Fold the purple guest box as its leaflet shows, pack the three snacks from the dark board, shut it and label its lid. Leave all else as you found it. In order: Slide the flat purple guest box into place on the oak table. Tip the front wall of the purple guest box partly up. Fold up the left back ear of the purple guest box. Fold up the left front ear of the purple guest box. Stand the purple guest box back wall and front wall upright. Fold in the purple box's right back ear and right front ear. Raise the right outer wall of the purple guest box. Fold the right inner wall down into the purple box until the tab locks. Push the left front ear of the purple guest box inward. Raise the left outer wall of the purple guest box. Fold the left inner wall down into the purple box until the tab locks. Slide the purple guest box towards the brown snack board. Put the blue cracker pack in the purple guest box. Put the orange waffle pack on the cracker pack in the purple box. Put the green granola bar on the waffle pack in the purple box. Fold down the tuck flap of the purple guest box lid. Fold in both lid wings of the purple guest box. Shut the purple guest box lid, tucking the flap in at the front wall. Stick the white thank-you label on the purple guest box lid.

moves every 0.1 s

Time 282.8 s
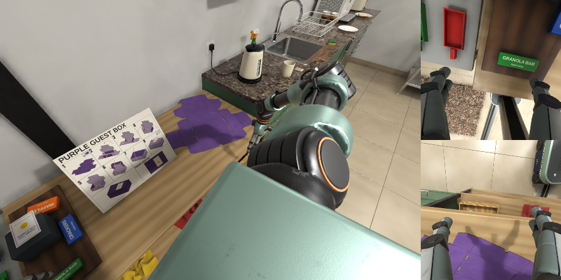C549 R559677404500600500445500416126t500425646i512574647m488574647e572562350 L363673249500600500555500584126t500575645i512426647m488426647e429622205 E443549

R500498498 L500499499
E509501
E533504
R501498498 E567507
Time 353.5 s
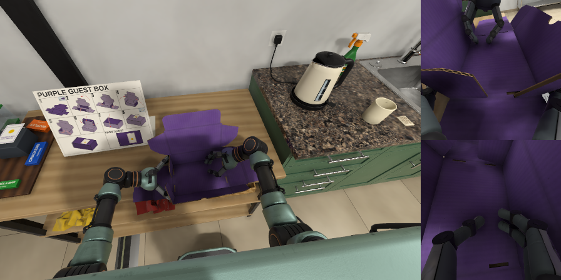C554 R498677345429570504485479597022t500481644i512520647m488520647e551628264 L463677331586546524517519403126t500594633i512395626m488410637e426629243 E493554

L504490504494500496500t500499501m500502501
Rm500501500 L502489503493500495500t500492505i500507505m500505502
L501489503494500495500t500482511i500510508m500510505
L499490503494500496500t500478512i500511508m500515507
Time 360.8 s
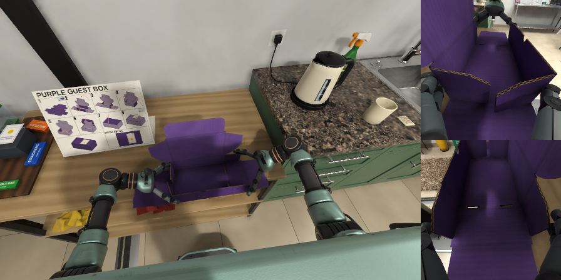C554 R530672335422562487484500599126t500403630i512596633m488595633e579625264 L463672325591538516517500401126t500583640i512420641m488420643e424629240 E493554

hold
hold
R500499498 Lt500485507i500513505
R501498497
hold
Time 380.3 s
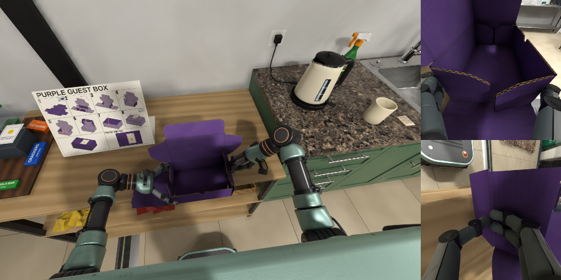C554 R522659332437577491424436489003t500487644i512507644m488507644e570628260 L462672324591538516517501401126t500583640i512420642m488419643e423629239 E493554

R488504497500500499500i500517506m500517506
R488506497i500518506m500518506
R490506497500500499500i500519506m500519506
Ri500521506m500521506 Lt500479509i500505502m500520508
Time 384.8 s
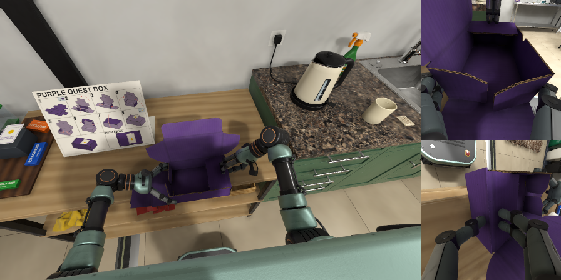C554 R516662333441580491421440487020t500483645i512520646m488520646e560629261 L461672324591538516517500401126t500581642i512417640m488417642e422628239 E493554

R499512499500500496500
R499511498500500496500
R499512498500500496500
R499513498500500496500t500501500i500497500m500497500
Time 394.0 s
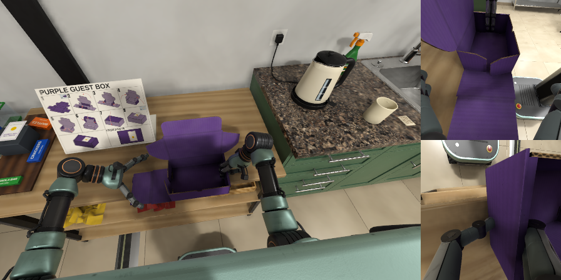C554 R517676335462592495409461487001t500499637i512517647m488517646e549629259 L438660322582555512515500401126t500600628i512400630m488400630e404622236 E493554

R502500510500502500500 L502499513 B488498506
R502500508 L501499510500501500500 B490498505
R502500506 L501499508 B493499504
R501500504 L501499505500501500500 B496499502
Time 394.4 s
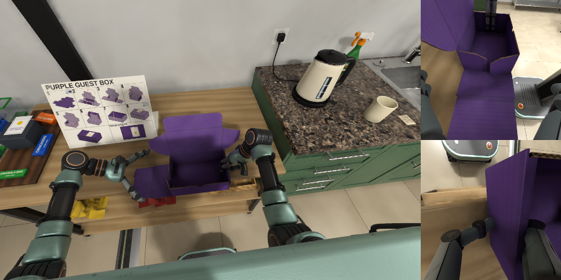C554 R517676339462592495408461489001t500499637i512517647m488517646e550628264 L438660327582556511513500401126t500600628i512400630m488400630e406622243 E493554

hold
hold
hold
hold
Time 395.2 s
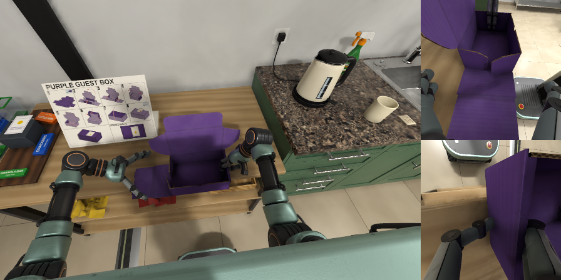C554 R517676339462592495408462489001t500499637i512517647m488517646e550628263 L438661327582556513516499401126t500591635i512409636m488410636e406622242 E493554

L499504498500496501500t500487509i500511507m500510507
L499504498499496501500t500487508i500512508m500512508
L499504498499496500500t500488506i500511507m500511507
L499504498500496500500t500490504i500511506m500513505
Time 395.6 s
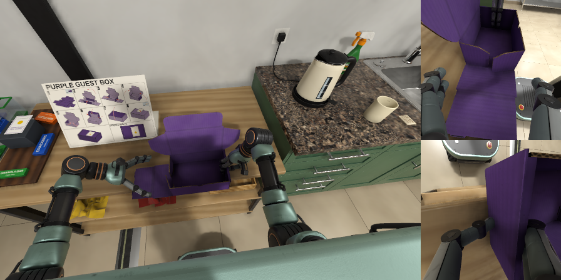C554 R517676339462592495408462489001t500499637i512517647m488517646e550628263 L437664327581557517522498402126t500576644i512422644m488422645e406623239 E493554

L499504499500496501500t500493502i500511504m500513503
L499505498500496501500i500511502
L500504499500497501500t500497500i500513500m500513500
L502503500500498501500t500496500i500511500m500512500
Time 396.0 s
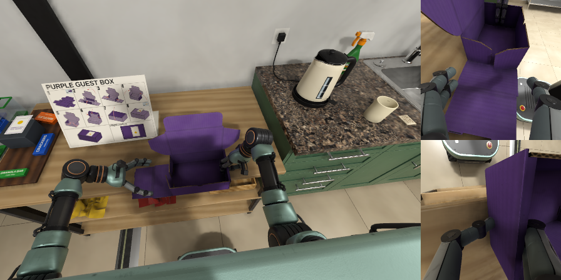C554 R517676339462592495408462489001t500499637i512517647m488517646e550628263 L437666327579558521527499404115t500570646i512437647m488438647e406623237 E493554

L505502501t500491500i500511500m500511500
L507502501500500501500t500490500i500512500m500512500
L507502501500500502500t500491500i500512500m500512500
L507501501t500492500i500511500m500512500
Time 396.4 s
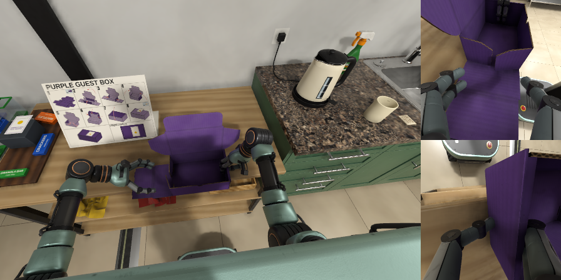C554 R517676339462592495408462489001t500499637i512517647m488517646e550628263 L439667327578559521527499404090t500559646i512451647m488452647e408624237 E493554

L507501501500500501500t500492500i500512500m500512500
L507501502500500502500t500491500i500512500m500512500
L506502502t500491500i500512500m500505500
L506502502t500490500i500505500m500505500
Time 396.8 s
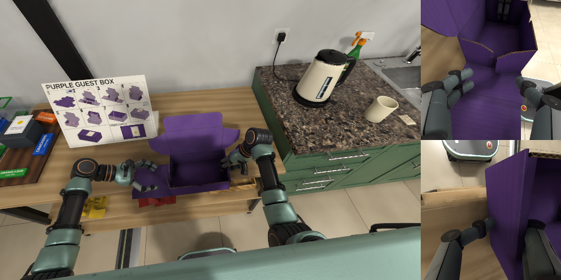C554 R517676339462592495408462489001t500499637i512517647m488517646e550628263 L442668328576561521527499404068t500549646i512464647m488463647e410625238 E493554

L508502501500500501500t500490500i500504500m500504500
L516504502501497501500t500490500
L522507502501493501500t500494500i500501500m500501500
L516505500t500494499i500507499m500507499
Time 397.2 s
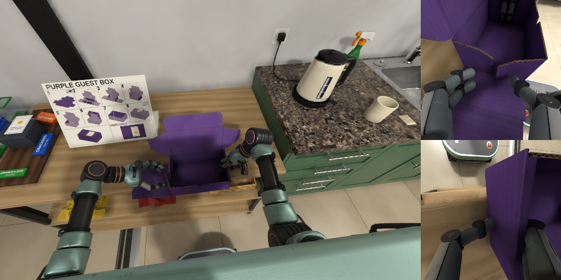C554 R517676339462592495408462489001t500499637i512517647m488517646e550628263 L449671330574562526533500406055t500538646i512466647m488466647e416627236 E493554

L506501499500498500500i500501500m500501500
Lt500493498i500505499m500504499
Lt500498500i500498500m500497500
Ri500480491m500481492
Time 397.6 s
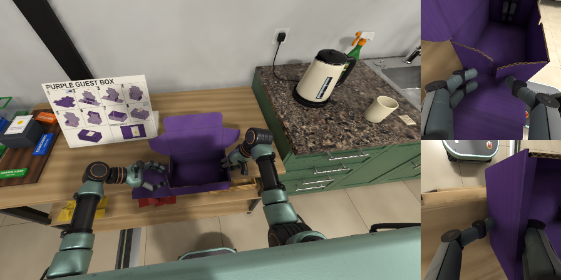C554 R517676339462592495408462489001t500499637i512517647m488517646e550628263 L449671330574561527534500406047t500533645i512469646m488469646e418627236 E493554

hold
L500498499
hold
hold
hold
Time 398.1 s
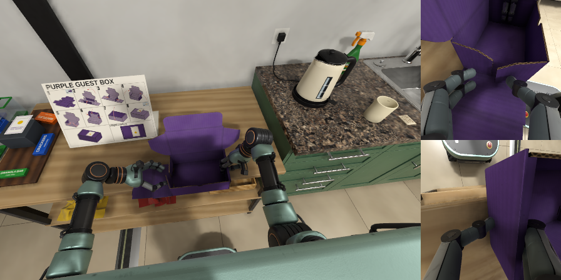C554 R517676339462592495408462489001t500499637i512517647m488517647e550628263 L449671330574561527534500406050t500534645i512467646m488467646e417627236 E493554

L515500501500498499500
L528500502500497499500
L530499502501498498500
L524498502502499498500
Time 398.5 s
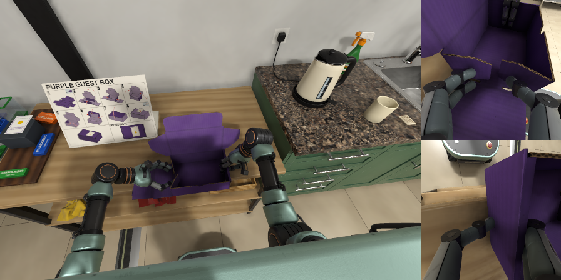C554 R517676339462592495408462489001t500499637i512517647m488517647e550628263 L458671331575560529536500407050t500534645i512467646m488467646e425629235 E493554

L511498501501501499500
L499497500500504500500
L483495497499507502500
L472494495499510503500t500501500
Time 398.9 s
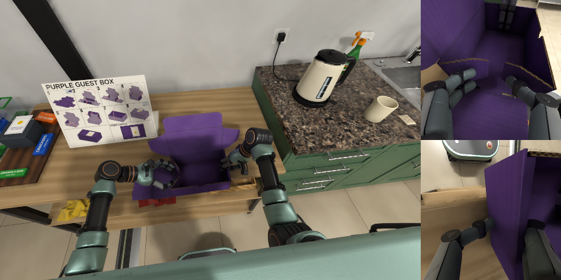C554 R517676339462592495408461488001t500499637i512517647m488517647e550628263 L457670331576560525531500405049t500534645i512467646m488467646e424629237 E493554

L468493493499514502500
L470493492500515501500
L482495495500509500500
L494498498500503500500
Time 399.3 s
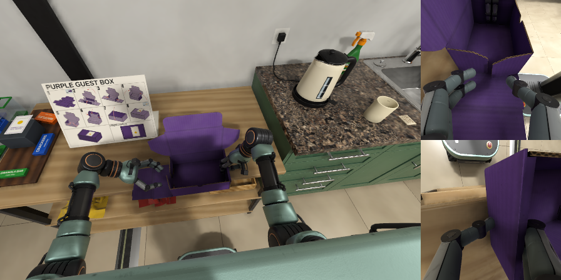C554 R517676339462592495408462488001t500499637i512517647m488517647e550628263 L446668328578562511514500401050t500534645i512467646m488467646e415626243 E493554

hold
hold
L501499499
hold
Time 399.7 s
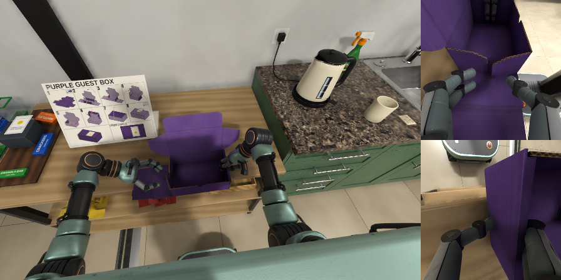C554 R517676339462592495408462488001t500499637i512517647m488517647e550628263 L446668328578562510513500401050t500534645i512467646m488467646e414625243 E493554

L502501492500500499500t500495500i500505500m500505500
L504504479500499498500
L507506471500499497500t500495500
Rt500511495 L511506471501499497500t500495500i500505500m500505500
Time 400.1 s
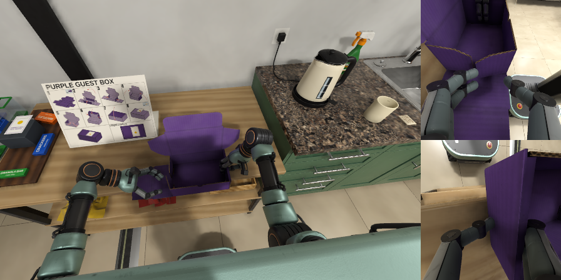C554 R517676339462592495408461488001t500499637i512517647m488517647e550628263 L447669320580559511514500401042t500530645i512471646m488471646e414626235 E493554

L517505479501500498500t500497500i500502500m500502500
L523503489500500498500t500488497i500509498m500509498
L526501498t500497500i500502500m500502500
L527500502t500490497i500508498m500508498
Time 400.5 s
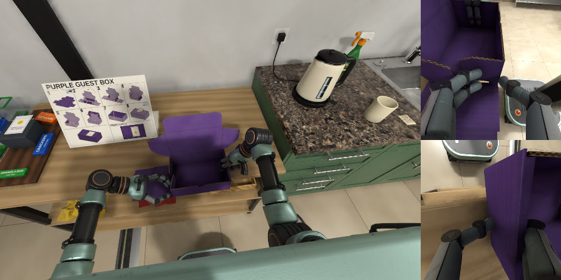C554 R517676340462592495408462488001t500499637i512517647m488517647e550628263 L458671315581557512514500401028t500522644i512477645m488477646e420628230 E493554

L525499503t500505501i500497501m500498501
L524499503
L523499503t500507502i500495502
L522499503t500503501
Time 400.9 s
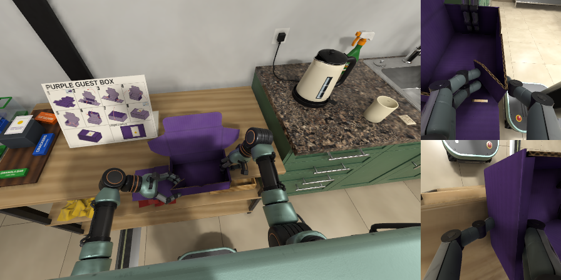C554 R517676340462592495408461488001t500499637i512517647m488517647e550628263 L467671317581557512514500401034t500527645i512474647m488476646e429630231 E493554

L516499502i500498501
L507499500t500499500
hold
Li500501500
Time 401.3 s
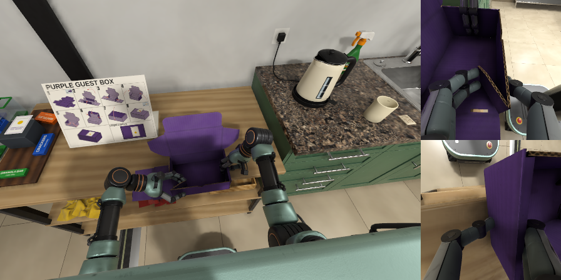C554 R517676339462592495408461488001t500499637i512517647m488517647e550628263 L470671317581557512514500401035t500527645i512473647m488475646e433630232 E493554

hold
L501499498t500492500m500508500
L503499497t500488500m500511500
L503500495t500501500m500512500
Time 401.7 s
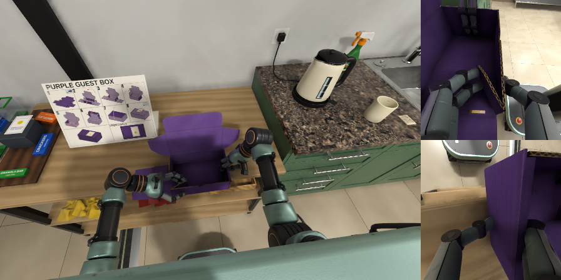C554 R517676340462592495408461488001t500499637i512517647m488517647e550628263 L471671317581557512514500401025t500520646i512473647m488482647e433630231 E493554

Rt500511494i500481492 L502500494t500496498i500506498m500502499
L501499494t500487494i500514496m500508496
L501499495t500475489i500521493m500514493
L500499496t500477489i500519493m500517492
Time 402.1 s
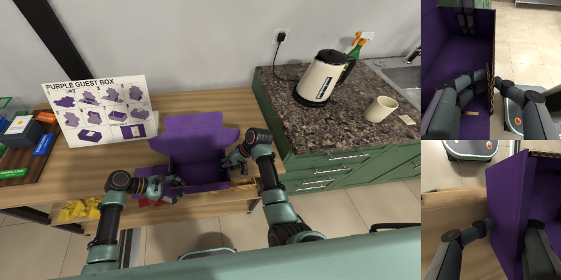C554 R517676339462592495408461488001t500499637i512517647m488517647e550628263 L472671315581557512514500401005t500509641i512486644m488488644e434630229 E493554

L500499498t500483492i500516494m500519492
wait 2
Lt500483492i500515494m500518492
Lt500482491
Li500516494m500519492
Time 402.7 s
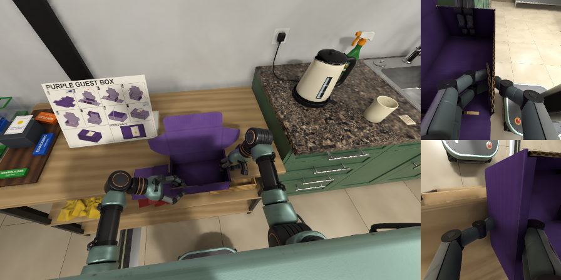C554 R517676339462592495408461489001t500499637i512517647m488517647e550628263 L471671314581557512514500401004t500510642i512488644m488489645e434630229 E493554

hold
Lt500486494i500513495m500515494
Lt500495498i500504498m500505498
L500499500t500500499i500499500m500499500
L500499502t500501499i500497499m500497499
L500499503t500503499i500497499m500497499
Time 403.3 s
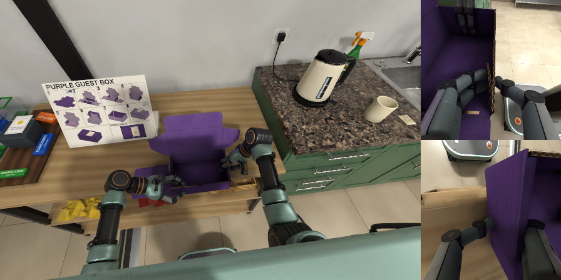C554 R517676340462592495408462489001t500499637i512517647m488517647e550628264 L471671315581557512514500401008t500512643i512486644m488487645e434630229 E493554

L500499503t500503500i500496500m500496500
L498499503t500514502i500488502m500487501
L486499500t500517502i500485502m500487501
L473499497t500516502i500485502
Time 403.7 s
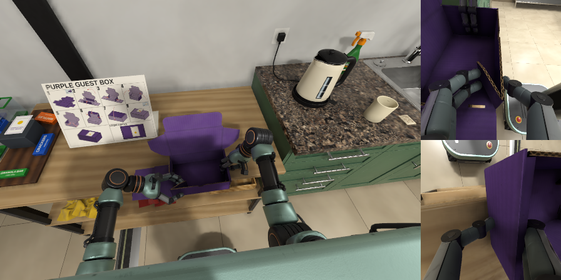C554 R517676339462592495408461489001t500499637i512517647m488517647e550628263 L467671316581557512514500401035t500527644i512473646m488476646e431630231 E493554

L466498496t500506501i500492501m500495501
L467497495i500499501
L467496495i500502500
L470496495t500499500i500504500m500499500
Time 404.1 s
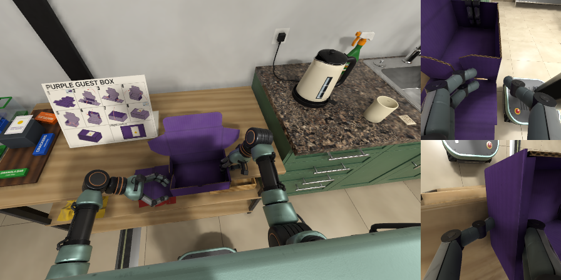C554 R517676339462592495408461488001t500499637i512517647m488517647e550628263 L452670314581557512514500401042t500530645i512469647m488472647e417628229 E493554

L481497497
hold
hold
hold
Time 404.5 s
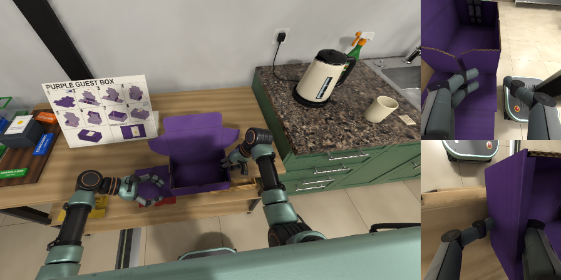C554 R517676339462592495408461488001t500499637i512517647m488517647e550628263 L449670314581557512514500401041t500530645i512471647m488472647e413626229 E493554

hold
R498499499500499500500t500509495i500485494m500485494 L495500495509503503500t500505501i500496500m500495500
R496498498500498501500t500503498i500495498m500495498 L490502490517505506500t500508501i500492500m500492500
Rt500499500i500501500m500501500 L488504488520505508500t500507500i500493500
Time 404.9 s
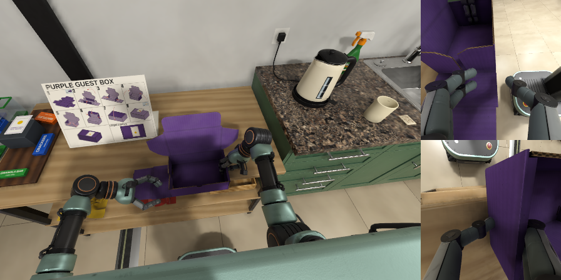C554 R516676339461592495409461487002t500499637i512518647m488518647e549628263 L446671311578560517509517402051t500535646i512467647m488467647e411625224 E493554

R499496498500499500500t500498500i500502500m500502500 L488504488521506509500
R500486499t500497501i500503500m500503500 L489504488521507509500
R500475500t500496501i500503500m500504500 L489504488521507510500
R502469500500500502500t500483505i500508499m500508499 L489504489522506511500
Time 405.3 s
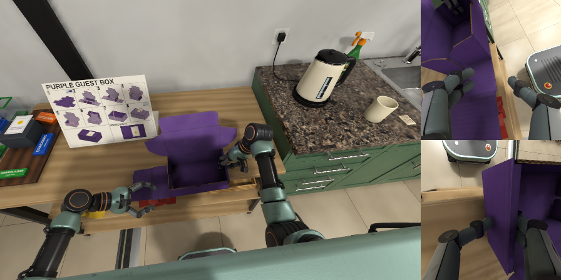C554 R516669339461592494409461486010t500494638i512522647m488522647e548628264 L441673307571563530495547412056t500537645i512464647m488464647e405621213 E493554

R503467499499500503500t500480506i500506499m500506499 L490505488523507512500
R504465499499500504500t500483506i500504500m500503500 L491505488522507514500
R504467500499500505500t500490503i500501500 L492505490520506513500
R503480500t500495502 L495503494513504508500
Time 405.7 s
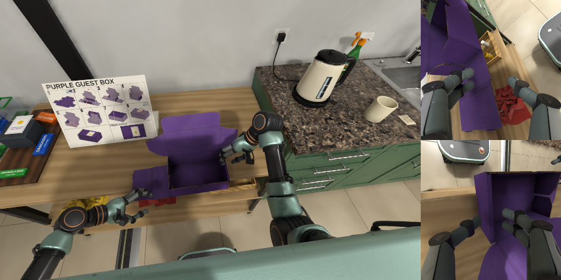C554 R517655339456590494411456487035t500475645i512527647m488527647e552627268 L437676303563565543476569432056t500537645i512464647m488464647e401615203 E493554

R501494500500500502500
R500499500 L500499499
R501500499500500500500
hold
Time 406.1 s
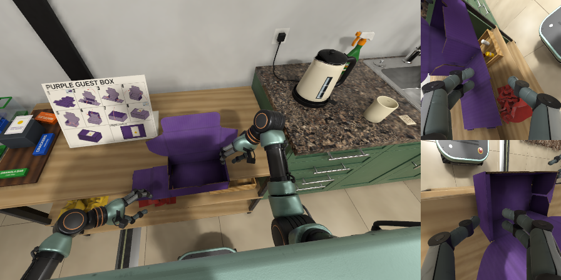C554 R517655339455589493412455487036t500473645i512527647m488526647e553627268 L436676303563564544475570433056t500537645i512464647m488464647e401615201 E493554

hold
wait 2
R500499500 L500499501 B499499501
R501499500500501500500 L500499504500501500500 B498497505
R501499500500502500500 L499499506500502500500 B497494509
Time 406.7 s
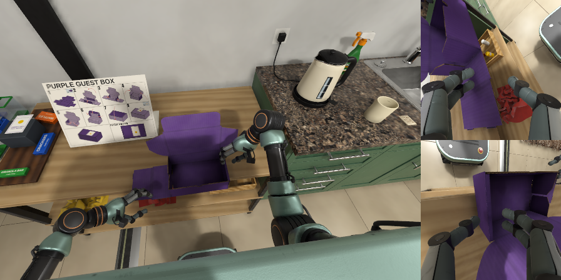C554 R517655339455589493412455487036t500473645i512527647m488526647e553627268 L436676304563564544475570433056t500537645i512464647m488464647e402615202 E493554

R502499500500502500500 L500499506500502500500 B496492510
R502499501500502500500 L500499505 B496492509
L501499503500501501500 B498496506
L500499501
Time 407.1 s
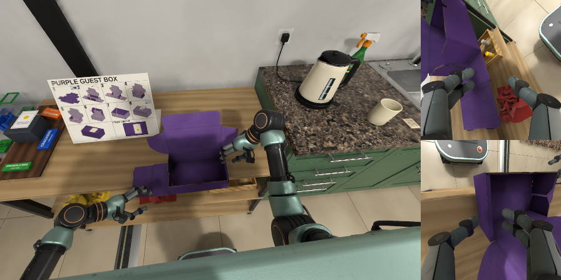C554 R517654340455589495411455490036t500473645i512527647m488526647e552627269 L435675306564565542473570434056t500537645i512464647m488464647e401617205 E493554

R499500500
hold
hold
hold
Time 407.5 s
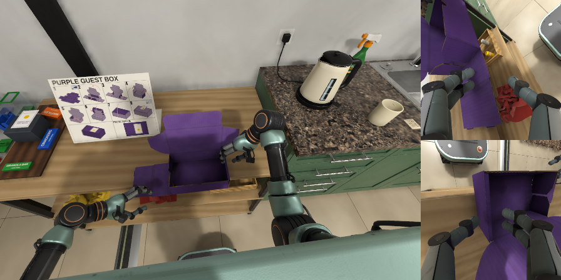C554 R518655340455589495411455490036t500473645i512527647m488526647e553627268 L436676306564565542473570433056t500537645i512464647m488464647e402617205 E493554

hold
hold
hold
R494492499502500505500t500495500i500504500m500505500 L494503494507504505500
